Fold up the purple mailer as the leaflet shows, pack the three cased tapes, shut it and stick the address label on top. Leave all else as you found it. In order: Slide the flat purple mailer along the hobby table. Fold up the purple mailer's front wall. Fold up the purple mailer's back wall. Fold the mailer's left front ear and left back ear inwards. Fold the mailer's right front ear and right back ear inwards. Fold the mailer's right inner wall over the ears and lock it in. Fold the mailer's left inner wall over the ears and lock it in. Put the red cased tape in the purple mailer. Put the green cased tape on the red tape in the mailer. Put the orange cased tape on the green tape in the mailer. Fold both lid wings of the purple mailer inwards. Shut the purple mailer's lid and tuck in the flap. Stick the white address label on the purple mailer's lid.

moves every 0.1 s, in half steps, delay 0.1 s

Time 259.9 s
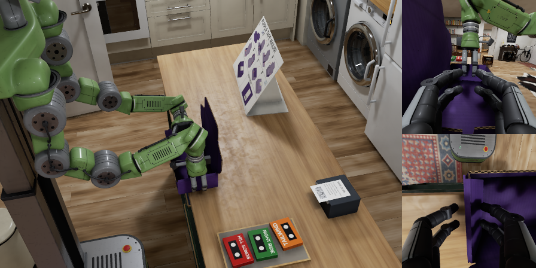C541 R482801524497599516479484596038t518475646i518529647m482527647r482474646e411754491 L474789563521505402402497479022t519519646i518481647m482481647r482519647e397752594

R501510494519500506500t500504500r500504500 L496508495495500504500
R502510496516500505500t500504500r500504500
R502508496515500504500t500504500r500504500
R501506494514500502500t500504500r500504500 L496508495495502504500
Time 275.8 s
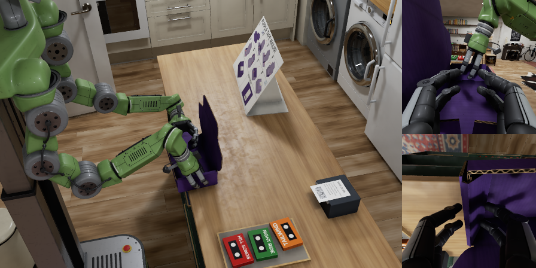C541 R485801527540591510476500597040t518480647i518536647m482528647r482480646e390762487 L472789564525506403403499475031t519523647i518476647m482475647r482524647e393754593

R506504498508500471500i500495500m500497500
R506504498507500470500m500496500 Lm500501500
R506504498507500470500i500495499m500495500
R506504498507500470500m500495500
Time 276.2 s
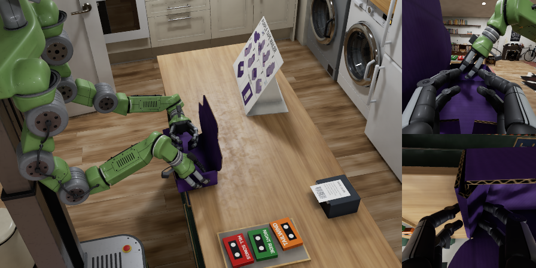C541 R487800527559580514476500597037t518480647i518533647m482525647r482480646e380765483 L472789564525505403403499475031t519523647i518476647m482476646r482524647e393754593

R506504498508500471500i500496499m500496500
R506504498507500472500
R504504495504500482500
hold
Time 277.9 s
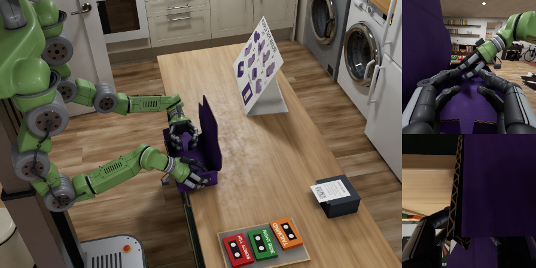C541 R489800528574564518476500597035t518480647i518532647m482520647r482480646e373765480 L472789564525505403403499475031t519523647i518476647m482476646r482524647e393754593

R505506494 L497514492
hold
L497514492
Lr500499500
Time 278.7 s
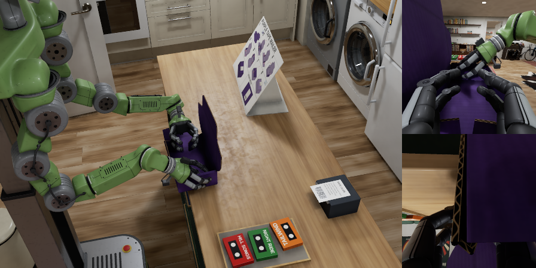C541 R489800528574564519476500597033t518482646i518531647m482519646r482481646e373765480 L472790564525506403403499475031t519523647i518476647m482476646r482524647e393754593

hold
Rt500508498i500488497m500484494r500512496
Rt500505499i500499501m500487495r500508498
Rm500486495
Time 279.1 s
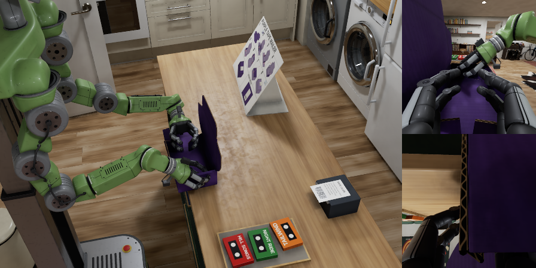C541 R489800527574564518475501597006t518492643i518514642m482512644r482492642e373766480 L473790564525506403403499475031t519523647i518476647m482476647r482524647e393754593

Lm500500499
Ri500498499m500485493r500508496
R502504496501500502500t500505498i500496499m500484493r500509496
Rr500510496
R502506496i500497499m500483492 Lm500499500
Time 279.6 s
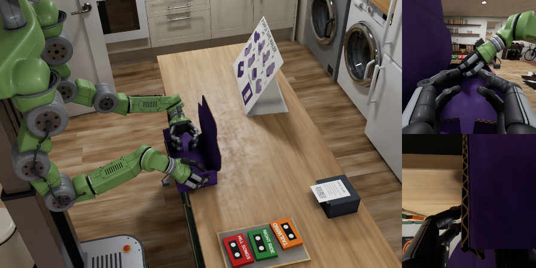C541 R489800527574565519475500597006t518492644i518514643m482512645r482492643e373765480 L473790564525506403403499475031t519523647i518476647m482477646r482524647e393754593

hold
Lm500498500
Rt500505497
hold
R502506499r500510495
hold
R502506496i500499500
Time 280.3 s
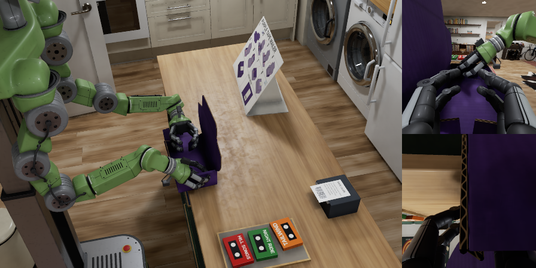C541 R489800527574564519475500597006t518492643i518514643m482512645r482492643e373766480 L472790564525506403403499475031t519523647i518476647m482476646r482524647e393754593

hold
hold
R502508496 L497516492
R502510496 L497516490494502505500
R500514497 L497518490
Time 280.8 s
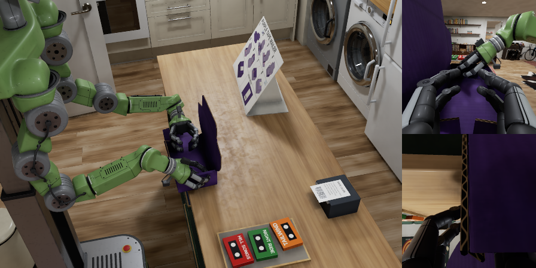C541 R489800527574564519475500597006t518492643i518514643m482512645r482492643e373766480 L473790564525506403403499475031t519523647i518476647m482476646r482524647e393754593

R502516496 L497518490
R502518496t501506498 L497520490
R502520496 L499520488492500506500
R502524496 Lm500501500r500499500
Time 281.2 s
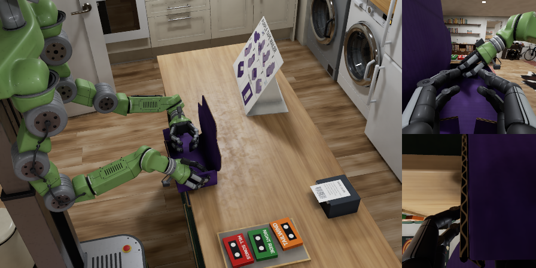C541 R489801527575564519475500597006t518492643i518514643m482512645r482492643e373766480 L473790563525507403403499475031t519523647i518476647m482475646r482525647e394754593

R502526496
R502528496 L497520492
R502530496 L498518494494502505500
R502530496
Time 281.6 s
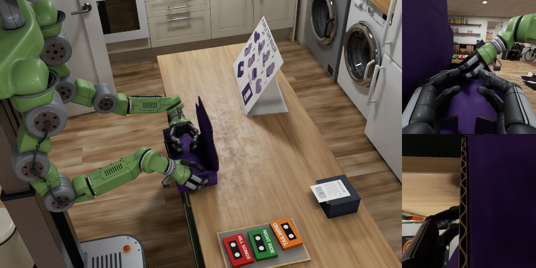C541 R489802528575563519475500597006t518492644i518514643m482511644r482492643e373766480 L473790563525507403403498475031t519523647i518476647m482477646r482524646e393754593

R502530496m500485494
R502530496 Lm500499501
R502528496
R502528496t500506497i500495497m500486494r500510496
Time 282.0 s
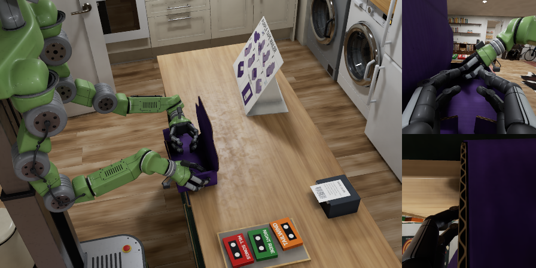C541 R489803528575563519475500597006t518491644i518514643m482511644r482492643e373766480 L473790563525507403403498475031t519523647i518476647m482476647r482523646e393754593

Lm500499500
hold
hold
R501526494500500500500 Lr500501501
R501528494500500497500
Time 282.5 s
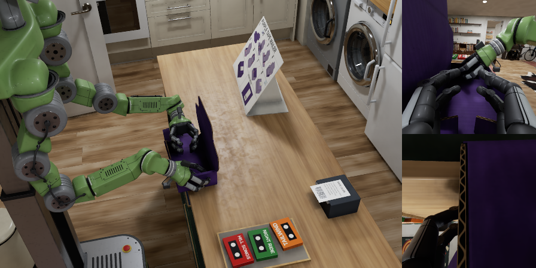C541 R489803528575564519475500597005t518491644i518512642m482511644r482491643e374766480 L473790563525507403403498475031t519523647i518476647m482476647r482523647e393754593

R501528494500500497500 Lm500499499
R501530494501500494500
R500530493502500493500 Lr500500499
R498532494501502492500
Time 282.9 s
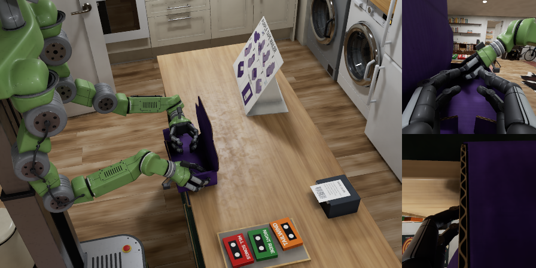C541 R489803528576562520474500597005t518491644i518512642m482511644r482491643e373766479 L473790563525507403403498475031t519523647i518476647m482477646r482524647e393754593

R500534493502502489500
R498534491503500488500 L498518494r500501500
R497536492505502486500 Lm500498501
R497536492506502485500
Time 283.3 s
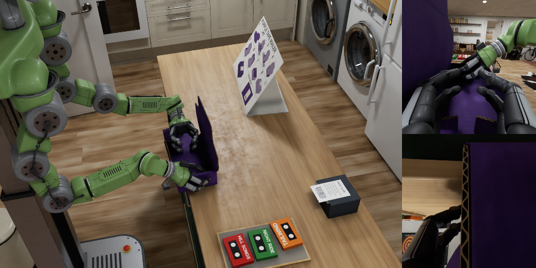C541 R489803528577560520474502597005t518491643i518513642m482511644r482491643e372766479 L473790563525507403403498475031t519523647i518476647m482477646r482524646e393754593

R498538494i500496499 Lm500497501
Rt500505498i500495499 Lr500501500
Lm500497500
hold
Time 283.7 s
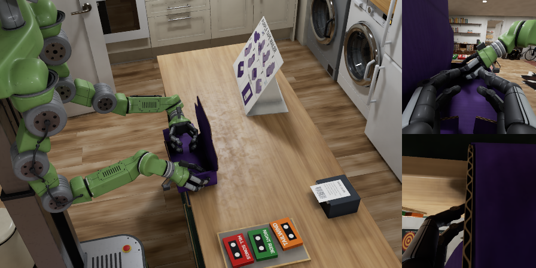C541 R489803527578559518474505596005t518493643i518514643m482512645r482491643e372766479 L472790563525507403403499475031t519523647i518476647m482476647r482524647e393754593

hold
Rt500507496i500490496m500481491r500515493
Rt500516491i500477488m500469481r500527484
Rt500520488i500471484m500464476r500532479
Rt500520487m500464475r500532478
Ri500471484
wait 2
R499532496514502495500t500514492i500478489m500470482r500525485
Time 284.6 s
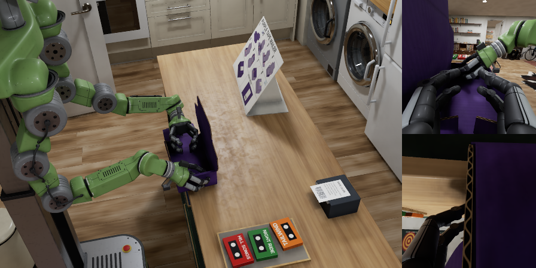C541 R489803527578560518474505596003t518494642i518513642m482511644r482492643e372766479 L472790563525507403403499475031t519523647i518476647m482476647r482524647e393754593

R499526496512504499500t500509496i500487495m500478489r500517492
R499520496510504500500t500505498i500494498m500484493r500511495
R499514496504502499500t500503499i500498500m500488495r500508497 Lm500498499
R501508494498500501500t500502499i500502500m500491496r500505498 Lr500499500
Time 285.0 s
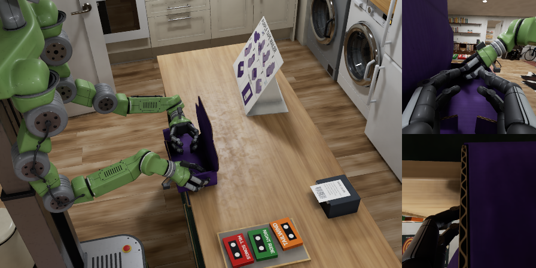C541 R489803527575563520475499597005t518492644i518512643m482512645r482492643e373766479 L473790562525507403403498475031t519523647i518476647m482475647r482525647e393754593

R502502496498500504500t500501500i500503501m500493497r500503499
Rt501500500i500503501m500495498r500502500
R502504496500500500500i500505502m500496499r500501500
Rm500497499 Lm500497501
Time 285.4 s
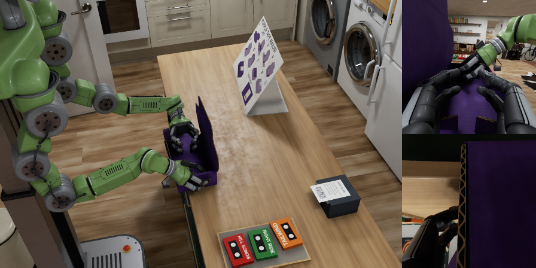C541 R489803528574565519475500597009t518490645i518515643m482512645r482490644e373766480 L473790563525507403403498475031t519523647i518476647m482476646r482524647e393754593

Rt500499500i500505501m500499499r500499500
Rt500498501i500505501m500500499
Rr500499501
R505506496t500501501i500501501m500497500r500501501
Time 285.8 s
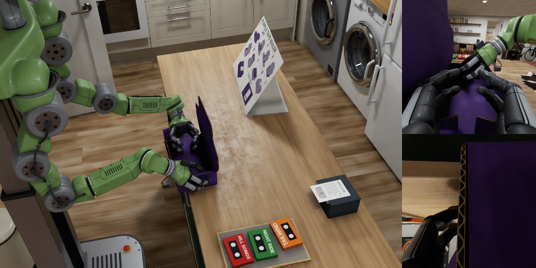C541 R489803528574564519475500597016t519488645i518520645m482513645r482488644e373766480 L473790563525507403403498475031t519523647i518476647m482475647r482524647e393754593

Rt500502500i500499500
hold
Rt500502499i500498499m500496499r500502499 Lm500499500
Ri500498500m500496499 Lr500501500
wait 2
Rm500495499r500502500 L497516492492502503500
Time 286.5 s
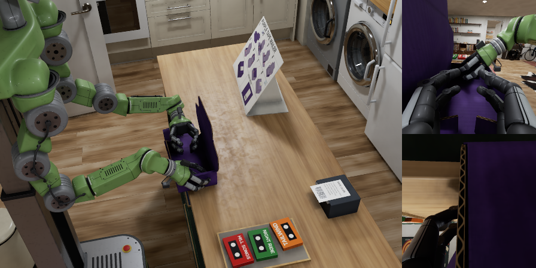C541 R489803528574564519475500597014t519489645i518519645m482512646r482489645e373766480 L473790563525507403403498475031t519523647i518476647m482476647r482524647e393754593

Rt500502500i500499500r500503500 L498514494
Ri500498499m500494498r500504499
L498512494
hold
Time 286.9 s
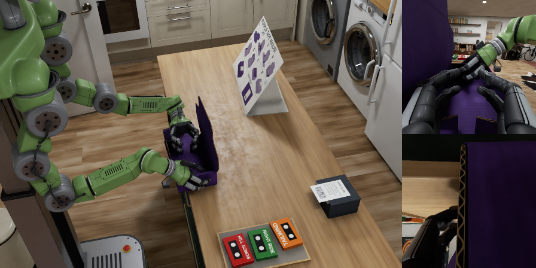C541 R489803528574564519475501597012t519490646i518518645m482511646r482489645e373766480 L473790563525506403403498475031t519523647i518476647m482476647r482524647e393754593

Rt500502499 L498512494494502502500
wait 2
L498510494
L498508494
L498508494496500501500
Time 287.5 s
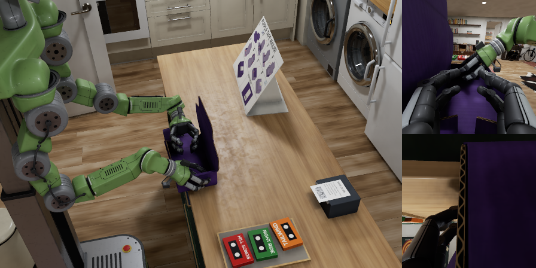C541 R489803528574564519475501597012t519490646i518518645m482511646r482489645e373766480 L473790563524506403403498476031t519523647i518476647m482476647r482524647e394754593

L498506494
hold
Lr500499500
hold
Lm500500501
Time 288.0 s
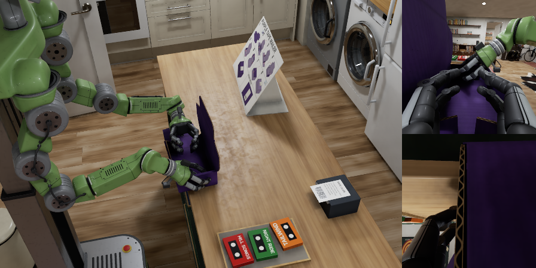C541 R489803528574564519475501597012t519490646i518518645m482511646r482489645e373766480 L473790563525505403403499475031t519523647i518476647m482475647r482524647e393754593

hold
L498506494m500501500
L498504494
hold
Lm500501500
Lr500500501
hold
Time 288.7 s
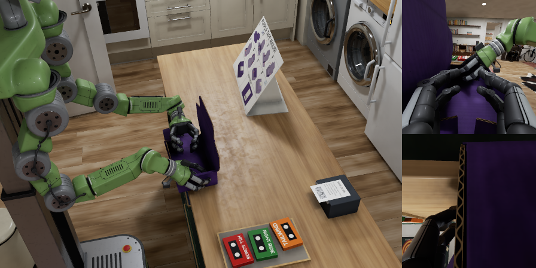C541 R489803528574564519475501597012t519490646i518518645m482511646r482489645e373766480 L473789563525505403403498475031t519523647i518476647m482476647r482524647e393754593

R502506496t500504499i500498500m500493498r500505498
R502510496502500499500t500506497i500494498m500489495r500509496
R501512494502500496500t500507497i500494498m500488495 Lm500501499r500500499
R501514494502500496500r500509496
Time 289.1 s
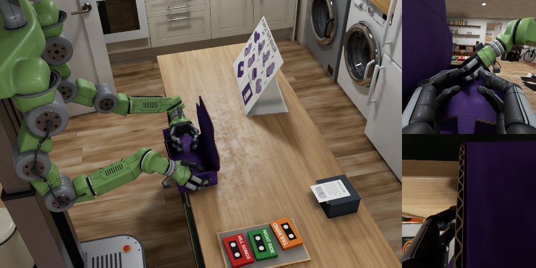C541 R489803528575564519475501597009t519490646i518516644m482511645r482490645e373766480 L473789563525505403403498475031t519523647i518476647m482476647r482524647e393754593

R501518494502500496500
R501522494502500493500
R501524494504502492500m500488495
R501528494503502490500
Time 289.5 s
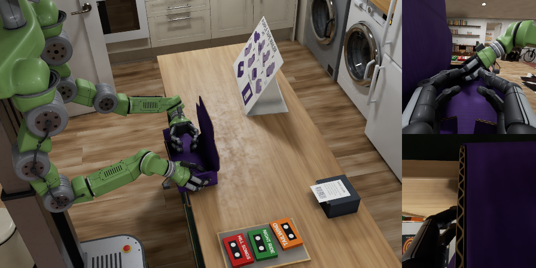C541 R489803528577561520475500597006t519491645i518513643m482511645r482490645e372766479 L473789563524505403403499475031t519523647i518476647m482477646r482524646e393754593

R501532492503500490500
R501536492504500489500 Lm500500501
R503538490503502488500
R503540490
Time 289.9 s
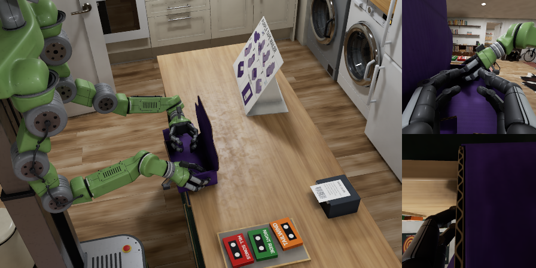C541 R489803528578560520475500597006t519490645i518512643m482511645r482490645e372766479 L472789563525505403403499475031t519523647i518476647m482476646r482524646e393754593

hold
hold
hold
Lm500499500
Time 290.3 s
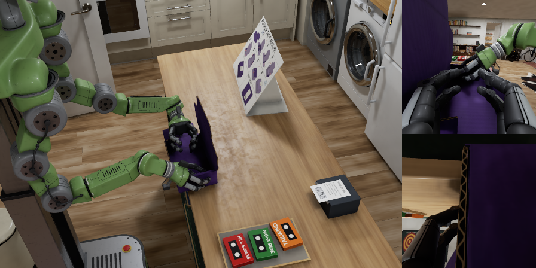C541 R489803528578559519474504597006t519492645i518513643m482511645r482490645e372766479 L472789563525505403403499475031t519523647i518476647m482476647r482524646e393754593

hold
Lm500499499
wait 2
R504536495511504494500
R504530495510504500500
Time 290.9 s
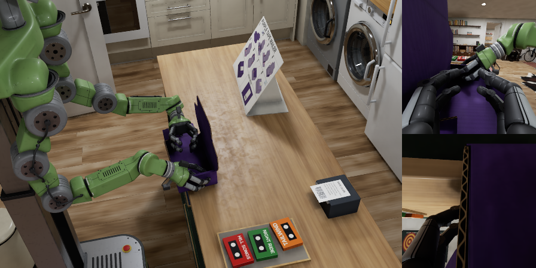C541 R489803528578560518475503597006t519492645i518513643m482511645r482490645e372766479 L472789563525505403403499475031t519523647i518476647m482476646r482524646e393754593

R504524495508502501500
R502516493506502501500
R502510493500502500500 Lm500501500
R502504493498502504500 Lm500501501
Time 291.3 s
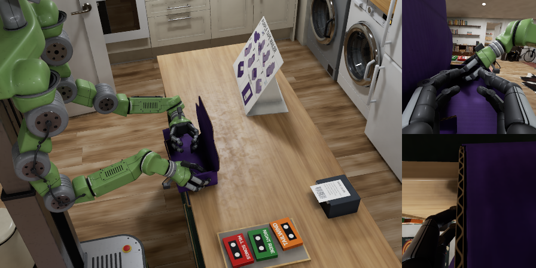C541 R489804528574564519475500597006t519490645i518513643m482511645r482490645e373766480 L473790562525505403403499475031t519523647i518476647m482475646r482524646e393754593

hold
hold
hold
Rt500509496i500494498m500484493r500513495 L492488503497502500500t500503500i500498500m500498500r500503500
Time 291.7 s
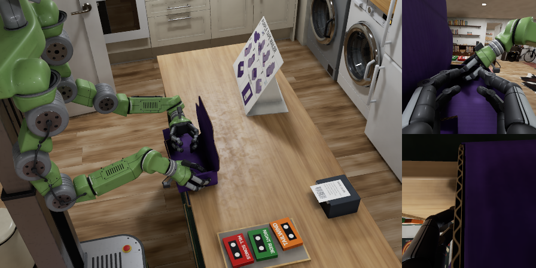C541 R489803528574565519476500597006t519491645i518513643m482511645r482491644e373766480 L473789563525505403403498475031t519523647i518476647m482476647r482524646e393754593

Rt500518490i500481491m500471484r500525486 L485472514499502498500m500497500
Rt500526483i500469481m500460473r500536475 L482466526503500498500t500507500i500493500m500492500r500507500
Ri500468480m500460472r500537474 L479470538510500500500t500502500i500498500m500497500r500502500
R499504496t500524485i500468480r500536475 L477480552518502504500t500506500i500493500m500494500r500506500
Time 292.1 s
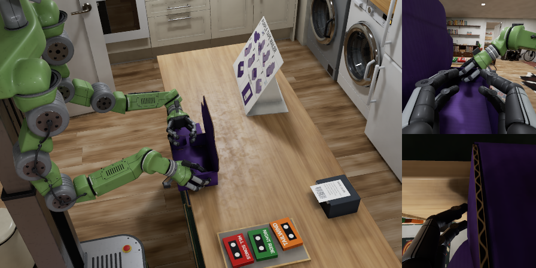C541 R490804528574564518476500597003t519493644i518512643m482510645r482492644e373766480 L469783569525508403403500475041t519529647i518472647m482471647r482529647e389752593

L477494562526502508500t500502500i500497500m500498500r500502500
Rt500519489i500475486m500466479r500530482 L478506564533502510500t500507500i500492500m500493500r500507500
Rt500515492i500479490m500471484r500525486 L481516562537502510500t500502500i500498500m500498500r500502500
Ri500479489m500471483 L489532548542502509500t500506500i500493500m500493500r500507500
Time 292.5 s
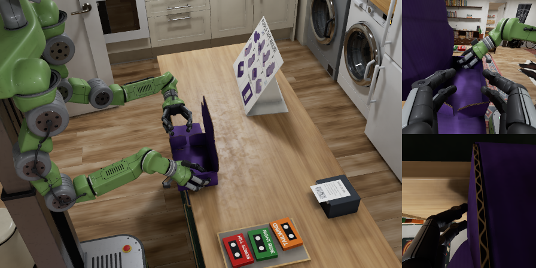C541 R489804528574564518476500597003t519493644i518512643m482510645r482491644e373766480 L465784584523531408403500476052t519534647i518466647m482466647r482534647e388749596

L498546534544500512500t500502500i500498500m500498500r500502500
L504556525544500512500t500507500i500493500m500493500r500507500
L506558515540500510500t500511500i500489500m500489499r500511500
L507556492526500505500r500511500
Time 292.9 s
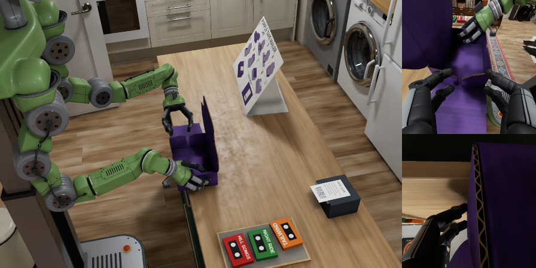C541 R489804528574565518476500597003t519493644i518512643m482510645r482491644e373766480 L465794591520556420403499476062t519539647i518461647m482462647r482538647e388749596

Rt500519489i500475486m500467479r500530482 L507550470512500503500
Rt500517490i500477487m500469481r500528483 L512532446m500497500
Rt500517491i500479489m500470483r500526485 L517512432
Rt500520489i500477487m500467480r500529482 L514504432i500499500
